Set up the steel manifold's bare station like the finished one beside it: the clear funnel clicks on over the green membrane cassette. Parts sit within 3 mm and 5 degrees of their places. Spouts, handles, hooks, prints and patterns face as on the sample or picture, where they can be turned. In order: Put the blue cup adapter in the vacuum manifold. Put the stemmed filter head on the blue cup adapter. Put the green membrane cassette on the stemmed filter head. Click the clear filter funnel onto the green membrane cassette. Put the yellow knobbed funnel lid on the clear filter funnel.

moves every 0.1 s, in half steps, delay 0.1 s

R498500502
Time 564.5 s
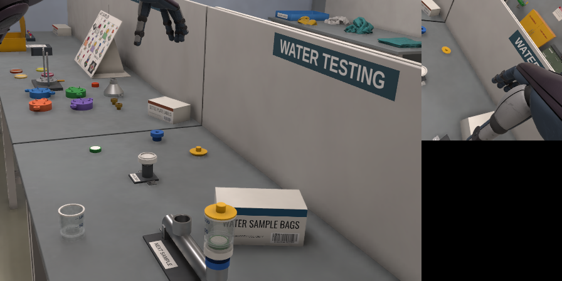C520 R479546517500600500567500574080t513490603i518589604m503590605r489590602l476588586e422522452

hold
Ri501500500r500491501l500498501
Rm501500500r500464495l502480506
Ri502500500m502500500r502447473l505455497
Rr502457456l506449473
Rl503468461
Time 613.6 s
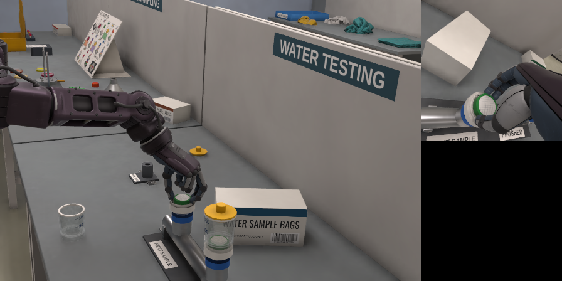C520 R496619486500600501599500487031t513516604i520560605m505560604r491536547l482535543e417562453

R498500502t501505499i500497499m500499500
Rt500501500i500500501m500500501
Rt500498500i500502500m500502500
R500498502t500496500i500504500m500504500
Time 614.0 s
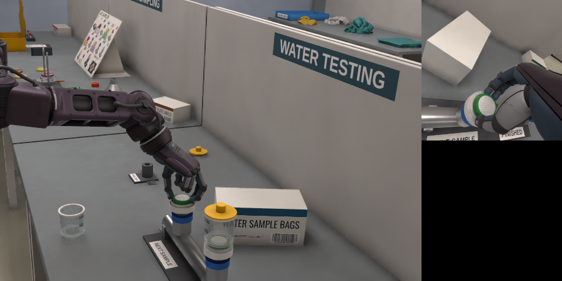C520 R496619486500600501599500487032t513516604i520561606m505561605r491536547l482535543e417562453

R500486502t500490500i500512499m500511500r500500501l500500501
R494470504500496500500t500482500i500520500m500521501r500499504l500499503
R472458510502478498500t500485500m500517501r500499503e466502486
R446456512500458500500m500509500r500499505l501498504e442504478
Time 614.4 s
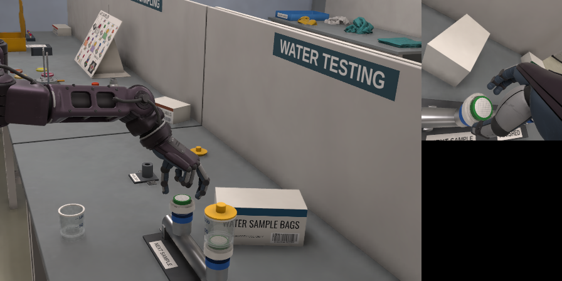C520 R495615487499600501599501490062t513502605i520577606m505577606r491535550l481534545e416562453

R432470514500440500500r500499504l500500503
R430486516500430500500r500499504
R432496518500424500500r500500502l500500501
R434502518500422500500l501499502e452508490
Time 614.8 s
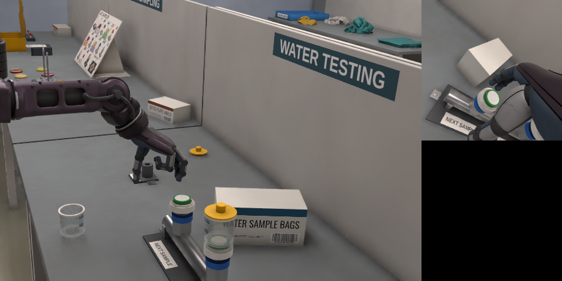C520 R482609489499600501594500533072t513497604i520582606m505581605r491534554l481534548e403561449

R434506516500422500500r500500501e460524494
R432506516500422500500
R432506518500422500500
R430508518500422500500
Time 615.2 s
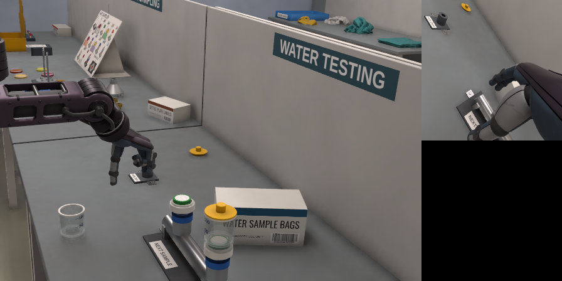C520 R469610492500600500568500573072t513497604i520582606m505581605r491534556l482533550e394564447

R432510518500422500500
R432512516500422502500e502498500
R432514516500422502500e508468498
R434520518500424502500e514448500
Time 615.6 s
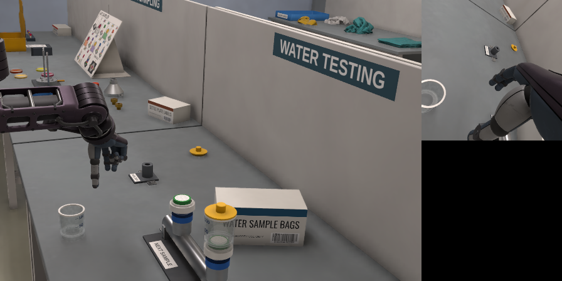C520 R455612495501600500519500598072t513497604i520582606m505581605r491534556l482533550e392566447

R432530518500428502500e518446502
R432542518500438502500e520452504
R446550514500462500500e514474504
R466550510500484500500
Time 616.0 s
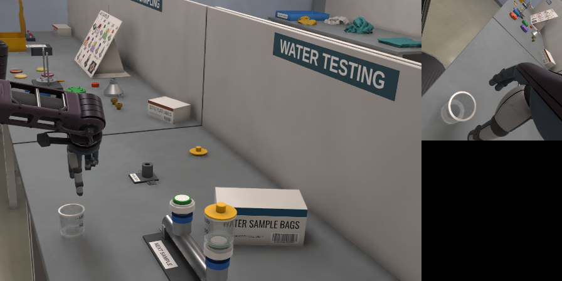C520 R441618498500600500469500595072t513497604i520582606m505581605r491534556l482533550e395556448

R484542506
R494526504
R500514502
R500504502
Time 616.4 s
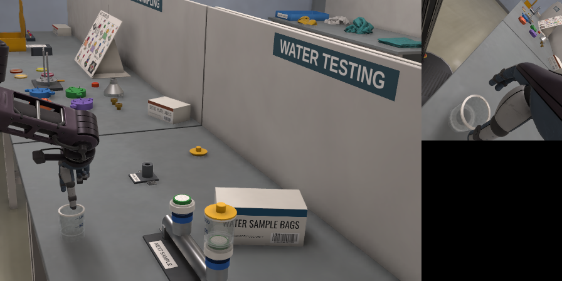C520 R436627499500600500462500592072t513497604i520582606m505581605r491534556l482533550e397555448

hold
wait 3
R502500504
hold
R502500504
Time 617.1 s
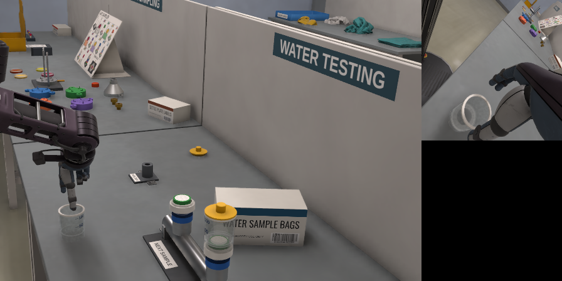C520 R436628499500600500462500593072t513497604i520582606m505581605r491534556l482533550e397556448

hold
hold
R500498504500472500500
R500498502500446500500e548498508
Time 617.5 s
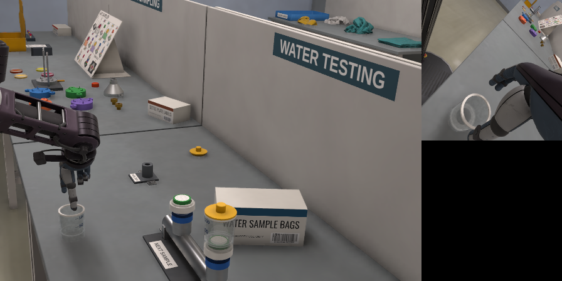C520 R436628499500600500462500593072t513497604i520582606m505581605r491534556l482533550e397556448

R502498502498444500500e556482512
R502498502498456500500e550474514
R500498504500476500500
R498500504500492500500
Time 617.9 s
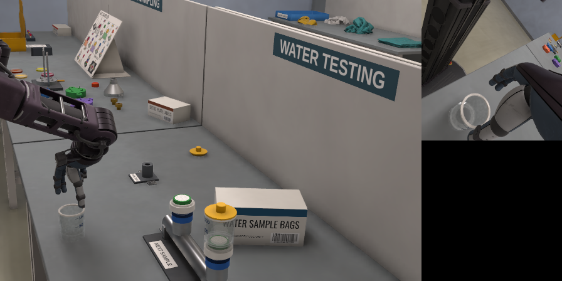C520 R437627498500600500432500573072t513497604i520582606m505581605r491534556l482533550e407553450

hold
hold
R500502500500478500500e528488512
R502506500500454500500e550482520
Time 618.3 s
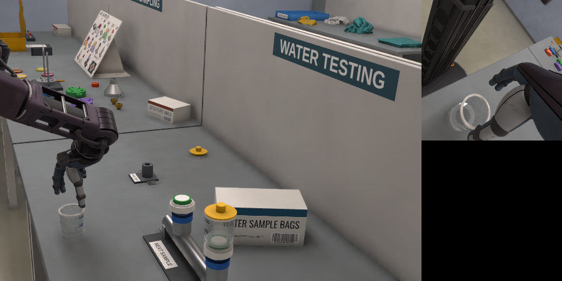C520 R436627499500600500429500570072t513497604i520582606m505581605r491534556l482533550e408552451

R502508502498446502500e558486524
R502508504498452500500e546490520
R498504502500468500500e526494512
R498500502
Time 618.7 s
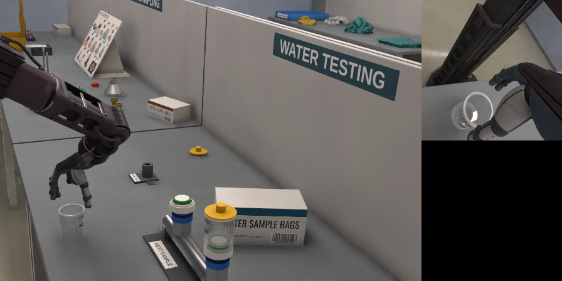C520 R437629498500600500409500540072t513497604i520582606m505581605r491534556l482533550e418549455

hold
hold
R500512502e512498506
R500526504e520496510
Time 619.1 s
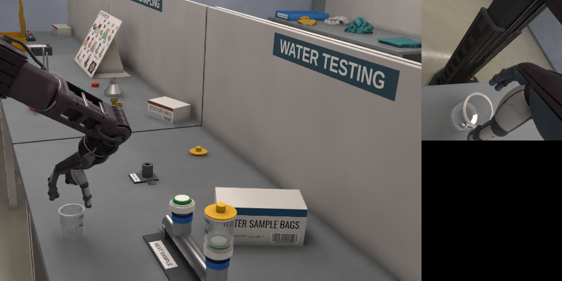C520 R437629498500600500408500538072t513497604i520582606m505581605r491534556l482533550e420549455

R500532504
R500530504
R498520502
R498510502
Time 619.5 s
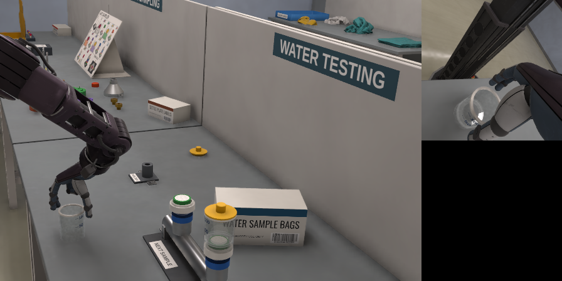C520 R437635499500600500408500538072t513497604i520582606m505581605r491534556l482533550e423550457

hold
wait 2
R500500502t500505500i500496500m500495500
R500502502500500498500
Rt500505500i500496500m500495500
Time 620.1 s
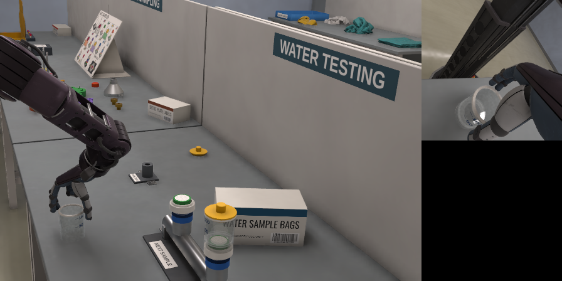C520 R437636498500600500408500538072t513497605i520581606m505581605r491534556l482533550e424550457

Rt500505500i500496500m500495500
R498500502t500505500i500496500m500495500
Rt500505500i500496500m500495500
Rt500504500i500496500m500495500
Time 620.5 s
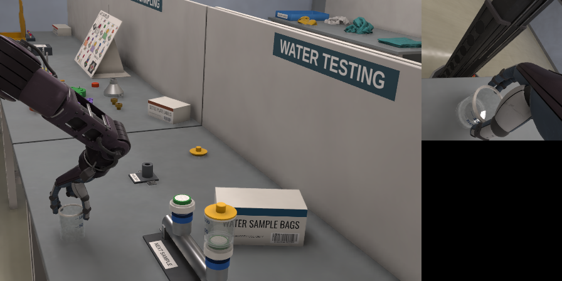C520 R437637498501600500408501538058t513504605i520576606m505574605r491534556l482533550e424550457

Rt500504500i500496500m500495500
Rt500499500i500496500m500499500
Ri500496500m500501500
Ri500495500
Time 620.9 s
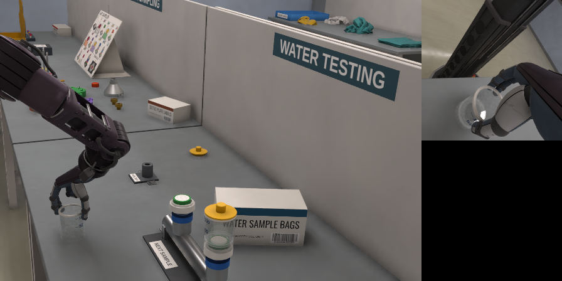C520 R437637498501600500408501538051t513507605i520570606m505570605r491534556l482533550e424550457

Ri500499500
Rt500506500i500499500m500497500r500500499l500500499
R500500502t500511499i500498499m500495499r500500498l500500498
Ri499496500m500495499r500500497l501500498
Rt500510500i499494500m500494499l501500498
Rr500500498l501500498
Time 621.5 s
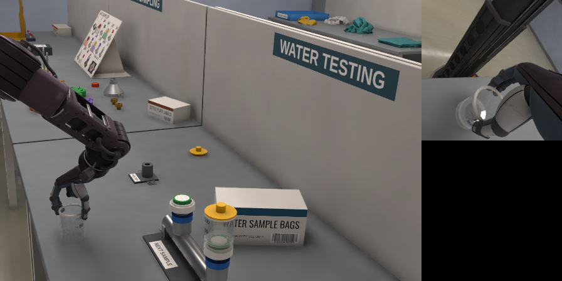C520 R437637498501600500408501538048t513508604i520569605m505570605r491534553l482533548e424550457

Ri500494499r500500498
Rr500500498l500500498
R500498502
R500494502t501510499i499496500r500500498l500500498
R500488502
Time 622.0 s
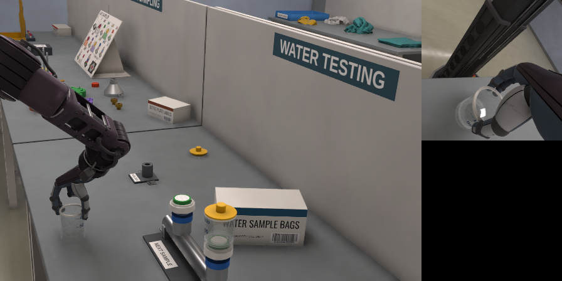C520 R437637498501600500408501538048t512507605i520567605m505569605r492533551l482533546e424550457

R500478502500502500500r500501498l500501498
R500464502500506500500
R506440502500524500500
R514422500500544500500
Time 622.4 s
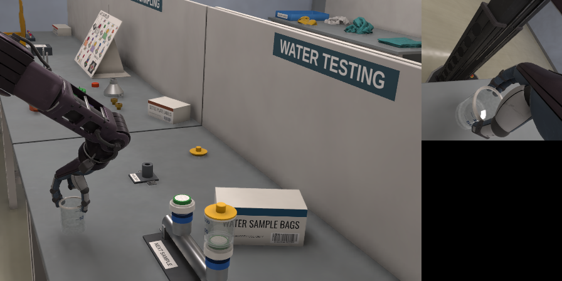C520 R437631498501600500409501542048t513507604i520568605m505569605r492534549l482534544e421548457

R524418496500562500500r500501499l500501499
R534424494500572500500
R544434494500576500500
R554442492500576500500
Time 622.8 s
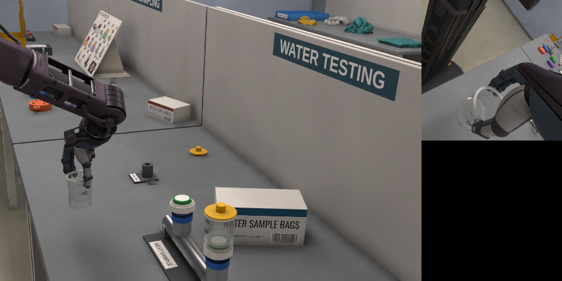C520 R443614497501600500437501578048t513507604i520568605m505569605r492535548l482535543e410540454

R564452490500578500500r500501499
R568460488500576500500
R572468488500576500500
R574474488500576500500e496498500
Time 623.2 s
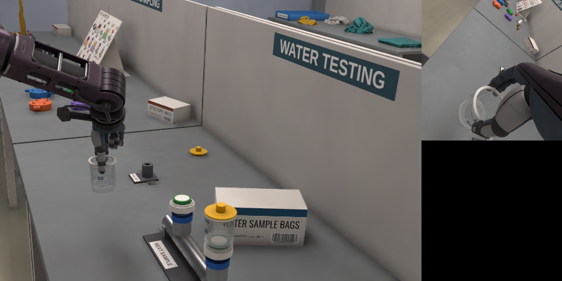C520 R454606495500600499481501598048t513507604i520568605m505569605r492536547l482535543e404537453

R574476486500576500500e500498500
R576476486500576498500e504496502
R576478487500576498500e510486508
R576480488500574498500
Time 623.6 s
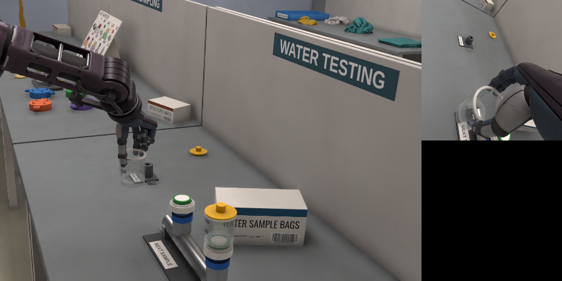C520 R470600491499600500536500593048t513507604i520568605m505569605r492536547l482535543e404535454

R584482487498566498500
R586488487498554498500
R578502489500534500500
R562514492500514500500
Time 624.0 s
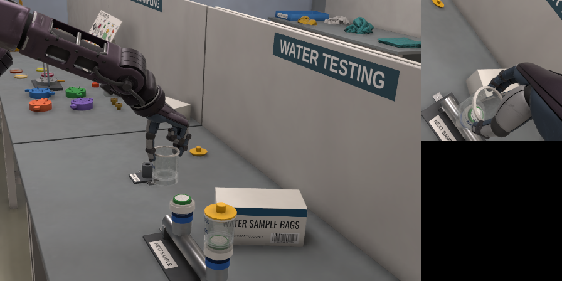C520 R489596488500600500577500564048t513507604i520568605m505569605r492536547l482535543e411529458

R536520494
R514518498
R500510502
R498504504498500498500
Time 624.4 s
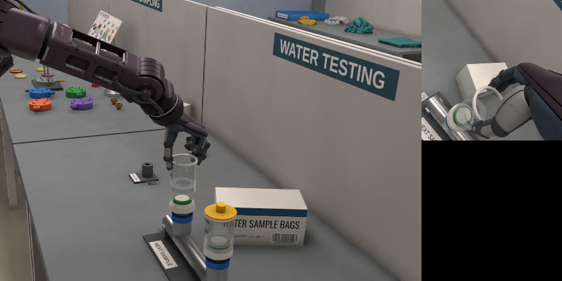C520 R496600486499600501579500561048t513507604i520568605m505569605r492536547l482535543e418533459

hold
hold
Rt500513499i500493499m500494499
Rt501524496i500488498m499488497r500500501l500500501
Rt502535491i499482496m499483495
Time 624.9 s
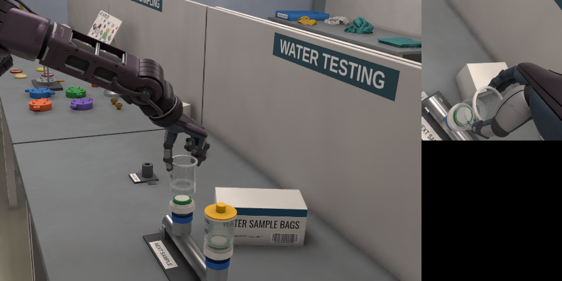C520 R496600486500600500579500561048t513507604i520568605m505569605r492536547l482535543e418533460

Rt502536491i498483497
Rt503536490i498482496m500482495r499500499
Rl500500499
R498500504t503536490
R498508504
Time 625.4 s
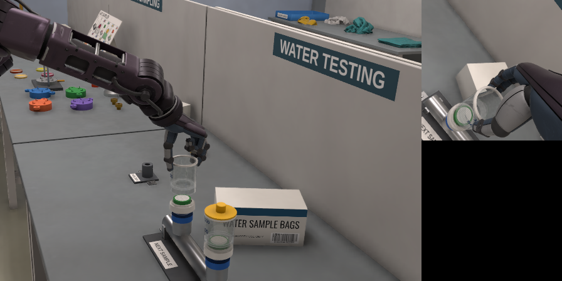C520 R496600486500600500579500561046t513509604i520567605m505568605r491536548l481535543e418533460

R496518504
R496524504500498502500
R498524504
R500522502
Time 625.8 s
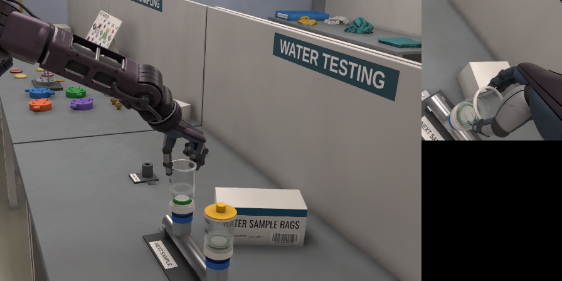C520 R496603487500600500579500562046t513509604i520567605m505568605r491536547l481535542e418534459

R500520502
R498520504
R498518502
R498524502
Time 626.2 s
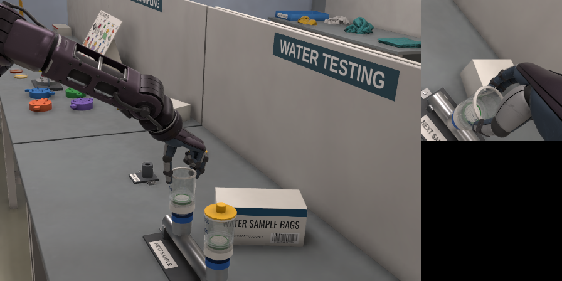C520 R496607487500600500578500562046t513509604i520567605m505568605r491536547l481535542e420536459

R500528502498500502500
hold
R500522500
R502506500
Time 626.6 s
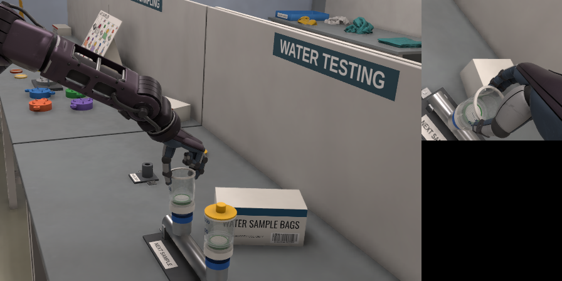C520 R496608487501600499579500562046t512508604i520566605m505567604r491536547l481535542e420537459

R500490500
R500490502e498488504
hold
hold
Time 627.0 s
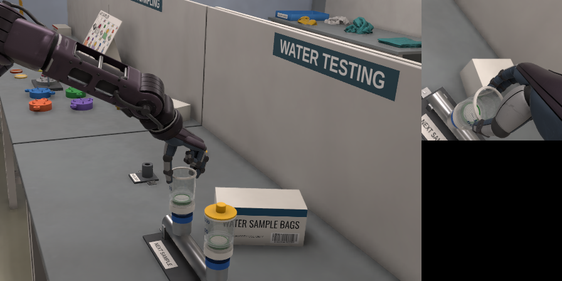C520 R496607486499600499579501562046t513508604i520566605m505568605r491536547l481535542e420536459

hold
hold
hold
R500494502
R500488502
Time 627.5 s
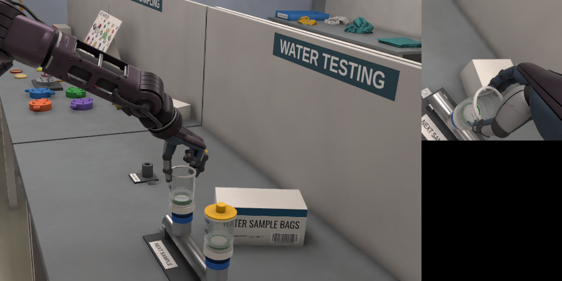C520 R496607487499600499579501562046t513508604i520566605m505568605r491536547l481535542e420535460

R498484502
R498486502
R498496504
R500510504
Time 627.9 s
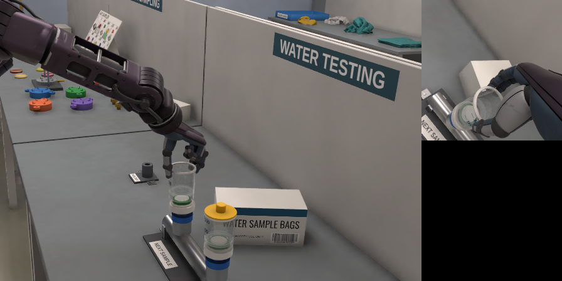C520 R496604487499600499578501562046t513508604i520566605m505568605r491536547l481535542e419534460

R500520502
R500522502
R500522502
R498520504
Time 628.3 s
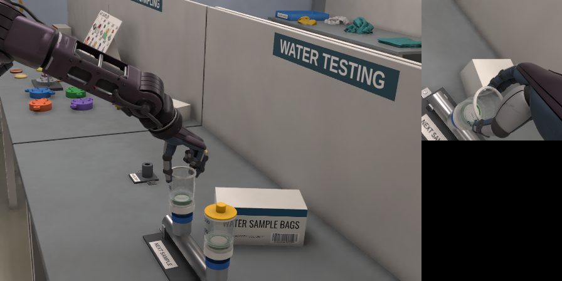C520 R496607487499600499579501562046t513508604i520566605m505568605r491536547l481535542e420536459

R498524502
R500530502
R500530502
R500526502
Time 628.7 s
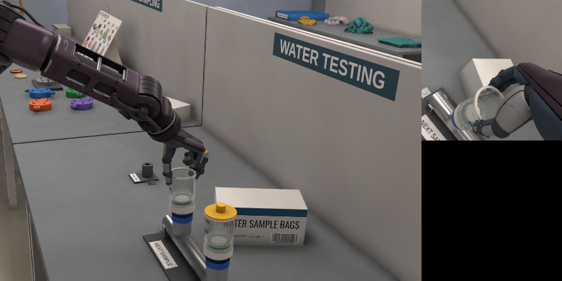C520 R496608487501600499579500562046t512508604i520566605m505567604r491536547l481535542e420537459

R500512502
R498500502
R498500502
R498500502
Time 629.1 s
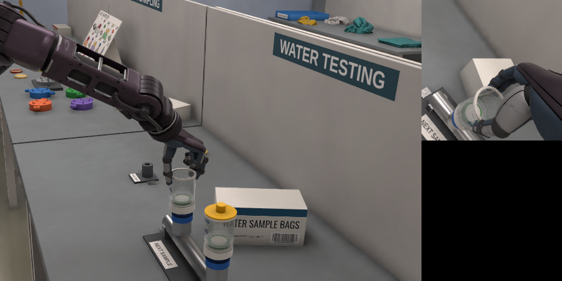C520 R496608487500600499579501562046t512508604i520566605m505567604r491536547l481535542e420536459

hold
hold
hold
Re496520490
Re492532484
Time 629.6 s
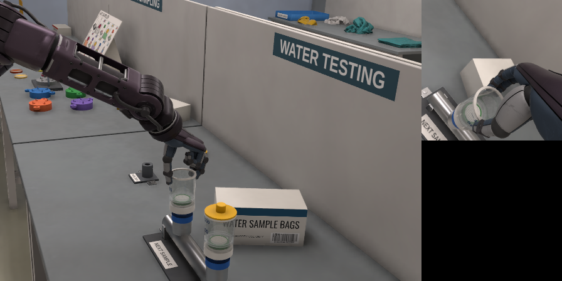C520 R496608487500600499579501562046t512508604i520566605m505567605r491536547l481535542e420536459

Re494538484
Re494536486
Re494540486
Re496542488
